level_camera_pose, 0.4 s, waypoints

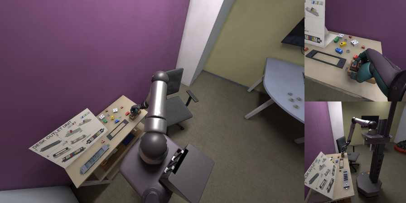R -194 898 517, -34 85 -40, -77 -1 64, 16, tips 15 24 124, 16 67 125, 6 43 74, -10 41 65, -21 39 59. Base. Camera 1776, 0 80 60, 100 0 0
R451725379466585460423499564016t500500500i500500500m500500500r500500500l500500500 B500500500

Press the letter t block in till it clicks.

R452728379468585459423501564018i499503501r500500501 B500501500
